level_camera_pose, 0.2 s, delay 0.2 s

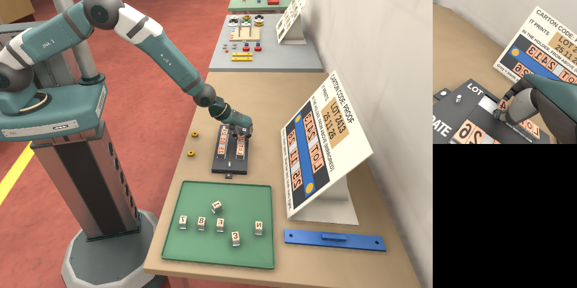R 63 630 804, 4 99 15, 99 -2 -12, 10, tips 15 30 125, 15 66 125, 6 44 70. Base. Camera 671, -3 63 77, 100 5 0
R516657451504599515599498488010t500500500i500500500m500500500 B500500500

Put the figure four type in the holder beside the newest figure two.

R516656451503599515599498488000t500504499i500497499
